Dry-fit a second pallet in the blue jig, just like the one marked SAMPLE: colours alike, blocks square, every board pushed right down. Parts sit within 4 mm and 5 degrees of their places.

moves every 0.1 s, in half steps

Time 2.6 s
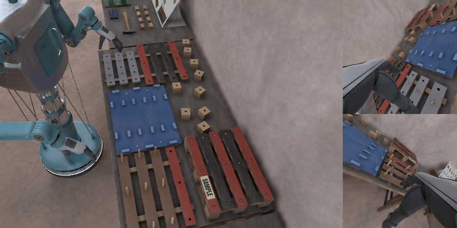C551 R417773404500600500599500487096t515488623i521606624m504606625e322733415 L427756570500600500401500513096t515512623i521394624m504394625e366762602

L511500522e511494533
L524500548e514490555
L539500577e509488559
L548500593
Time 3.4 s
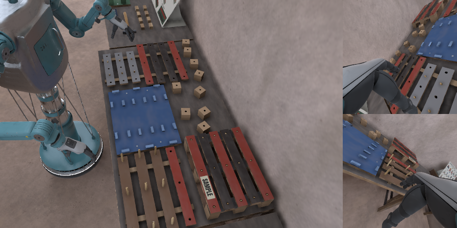C551 R417773404500600500599500487096t515488623i521606624m504606625e322733415 L442755599500600500401500514096t515512623i521394624m504394625e370757620

L512500529
hold
L500500500
hold
B500499500
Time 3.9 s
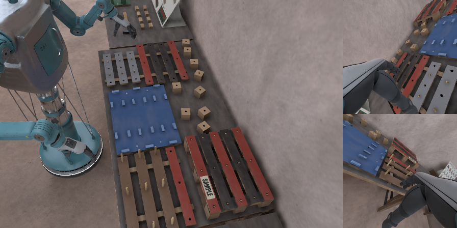C551 R417773404500600500599500487096t515488623i521606624m504606625e322733415 L443755602500600500401500513096t515512623i521394624m504394625e370756622

B504494504
B512484510
B520473516
R505506493500500500500 B527463522
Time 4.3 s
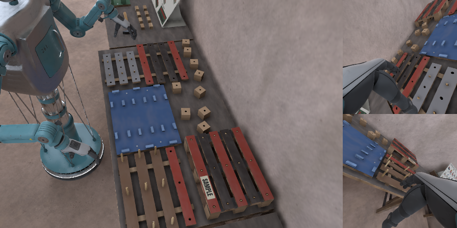C551 R421772402500600500599500489096t515488623i521606624m504606625e329733408 L444755600500600500401500511096t515512623i521394624m504394625e371756616

B532457527
B536453529
B537451530
B535452529
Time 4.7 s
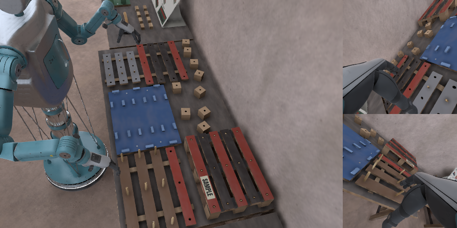C551 R448773387500600500600500498096t515488623i521606624m504606625e352733387 L452755587500600500400500502096t515512623i521394624m504394625e377756598

B532457526
B526465522
B519474517
B512484510
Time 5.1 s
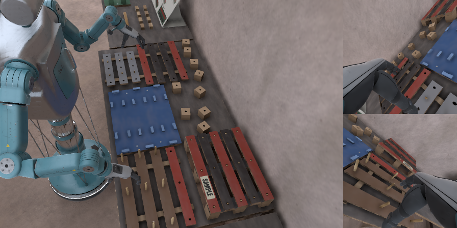C551 R468773377500600500600500505096t515488623i521606624m504606625e373733372 L459755577500600500400500495096t515512623i521394624m504394625e382756584

hold
hold
hold
hold
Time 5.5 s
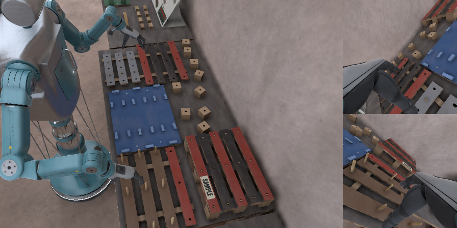C551 R469773377500600500600500505096t515488623i521606624m504606625e374733370 L459755577500600500400500495096t515512623i521394624m504394625e383756582

hold
hold
hold
hold
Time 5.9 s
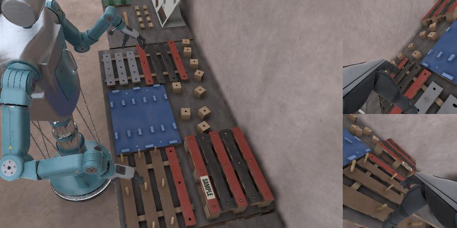C551 R470773377500600500600500505096t515488623i521606624m504606625e374733370 L459755577500600500400500495096t515512623i521394624m504394625e383756582

R500498500 L500498500
Re502508496 Le511508503
Re502514493 Le519518507
Re503520492 Le525522507
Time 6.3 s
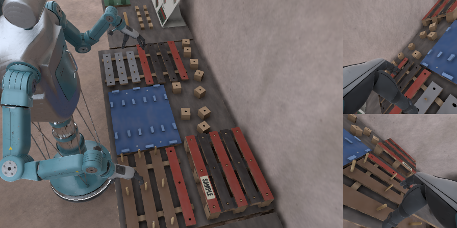C551 R469773377500600500600500505096t515488623i521606624m504606625e375735370 L459755577500600500400500495096t515512623i521394624m504394625e385758583

Re505518493 Le525518507
R500500500e503514495 L500500500e518516505
Le510508502
hold
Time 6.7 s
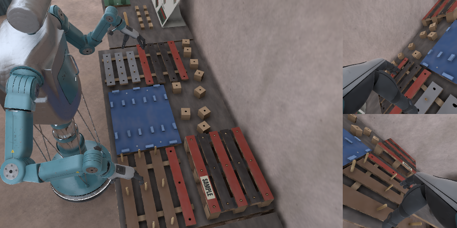C551 R470773377500600500600500505096t515488623i521606624m504606625e375738368 L459755577500600500400500495096t515512623i521394624m504394625e389761584

hold
hold
R500528500500486500500t500501500i500499500m500499500
R499552499500474500500t500506501i500494501m500493500
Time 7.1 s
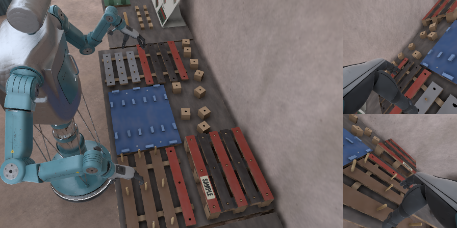C551 R470774377500600500600500509096t515488623i521605624m504606625e375738369 L459755577500600500400500495096t515512623i521394624m504394625e389761584

R496562498500474500500t500510501i500492501m500489500
R496552498500478500500i500493501m500495500
R497532500i500496500m500496500
R500512500500496500500t500505501i500496500
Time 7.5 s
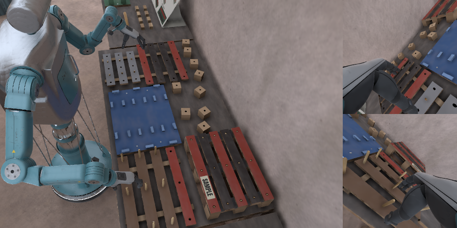C551 R469785377500600500597500524085t515498624i521597626m504598625e375740370 L459755577500600500400500495096t515512623i521394624m504394625e389761584

Rt500501500i500499500
Rt500499500m500499500
hold
Rt500499500
R500506500t500503500i500498500m500497500
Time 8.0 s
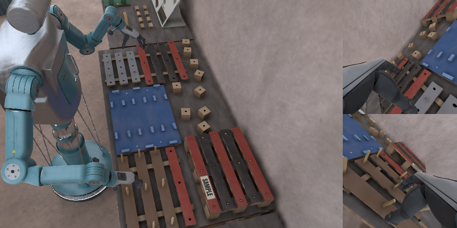C551 R469785377500600500597500524082t515498624i521595626m504596625e375740370 L459755577500600500400500495096t515512623i521394624m504394625e389761584

R500538500t500509500i500492500m500492500
R501574501t500512500i500489500m500488500
R500592500t500511500i500489500m500488500
R500590500t500511500i500489500m500488500
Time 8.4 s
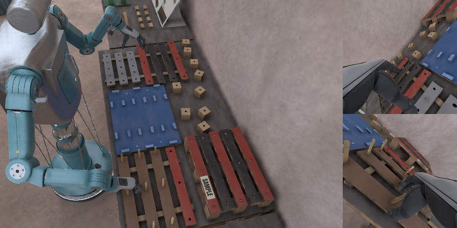C551 R469800377500600500597500524057t515511625i521583626m504583625e375744373 L459755577500600500400500495096t515512623i521394624m504394625e389761584

R500560500t500510500i500489500m500488500
R500528500t500509500i500495500m500495500
R500508500t500497500i500495500m500499500
Rt500508499i500494499m500497499
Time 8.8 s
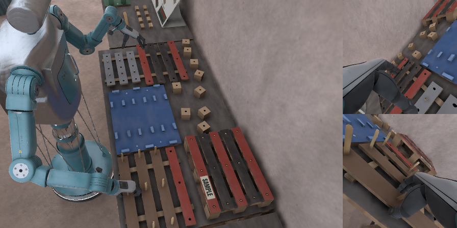C551 R469806377500600500597500524047t515514625i521577626m504577626e376747376 L459755577500600500400500495096t515512623i521394624m504394625e389761584

Rt501519496i500488497m500493498
Rt502529493i499484496m500491497
Rt502527494
R500500500501498499500t502527494i499482497m500489498
R500494500t502526494
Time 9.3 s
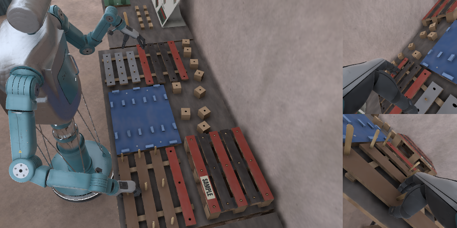C551 R469806377500600501597499525044t515516624i520575625m504575625e376747376 L459755577500600500400500495096t515512623i521394624m504394625e389761584

R500478503500500500500t502525495i500483497m500490498
R499460511t502523496i500485497
R492452539t501521496i500487497m501492498
R483452571t501519496i500488497m501493498
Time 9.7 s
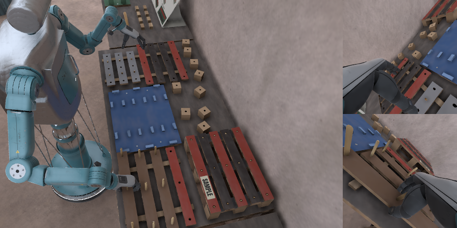C551 R468799382500600500597500525045t515515624i521575626m504575625e374746374 L459755577500600500400500495096t515512623i521394624m504394625e389761584

R479460594t501518497i500489498
R477470606t501517497i500490498e484526525
R475478613t501518497i500489498
R476478615t501519497
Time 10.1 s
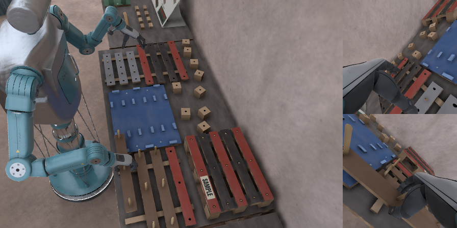C551 R463793405500600500597500525045t515515624i521575625m504575625e371750379 L459755577500600500400500495096t515512623i521394624m504394625e389761584

R476480615
R476482612
R476490612
R476496615
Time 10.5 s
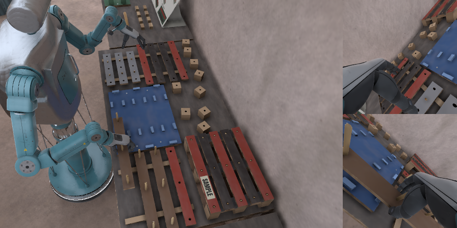C551 R459790426500600500597500525045t515515624i522575625m505575625e372757387 L459755577500600500400500495096t515512623i521394624m504394625e389761584

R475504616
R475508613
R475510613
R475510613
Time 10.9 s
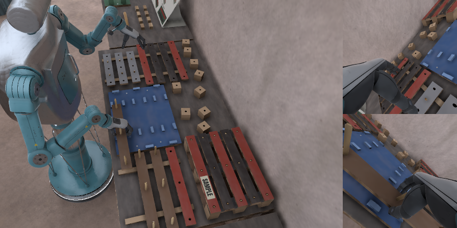C551 R453791453500600500597500525045t515515624i522575625m505575625e375766402 L459755577500600500400500495096t515512623i521394624m504394625e389761584

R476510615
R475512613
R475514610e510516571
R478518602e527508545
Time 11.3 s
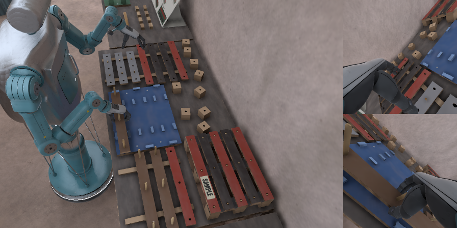C551 R448795477500600500597500525045t515515624i522575625m505575625e376771419 L459755577500600500400500495096t515512623i521394624m504394625e389761584

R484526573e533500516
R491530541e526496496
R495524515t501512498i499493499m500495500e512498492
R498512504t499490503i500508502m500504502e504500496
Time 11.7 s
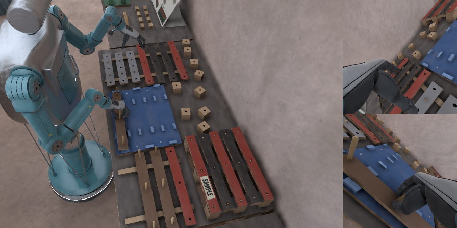C551 R447799485500600500597500525017t516534622i521563624m505568624e382771421 L459755577500600500400500495096t515512623i521394624m504394625e389761584

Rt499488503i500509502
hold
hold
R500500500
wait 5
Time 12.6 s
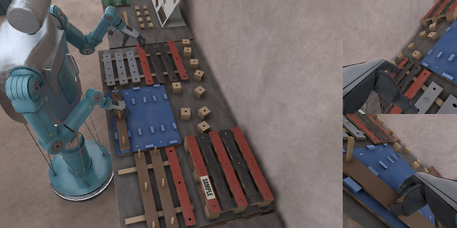C551 R447800485500600500597500525036t515522625i521572625m505573626e382771421 L459755577500600500400500495096t515512623i521394624m504394625e389761584

R500478497t500497500i500503500m500502500
R502456496497500500500t500491500i500508500m500508500
R503434495496500498500t500486500i500513500m500513500e544494501
R503426495t500483500i500516500m500516500e555490499
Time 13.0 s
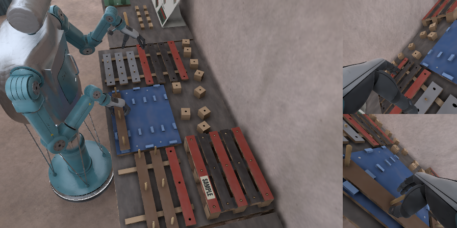C551 R447791484501600499597499525051t515514625i521580626m505580626e386770421 L459755577500600500400500495096t515512623i521394624m504394625e389761584

R503440495497502500500t500484500i500515500m500515500e542492505
R502462496
R500482497497500500500
hold
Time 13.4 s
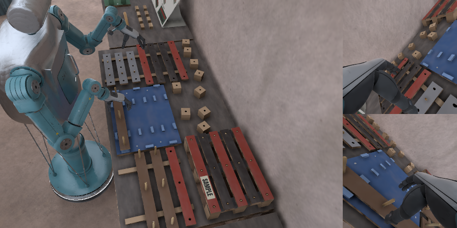C551 R447782483501600498597500524082t515498625i521595626m504595626e392769422 L459755577500600500400500495096t515512623i521394624m504394625e389761584

hold
hold
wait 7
R500538503t500504500i500495500m500495500
R501578504t500509500i500490500m500490500
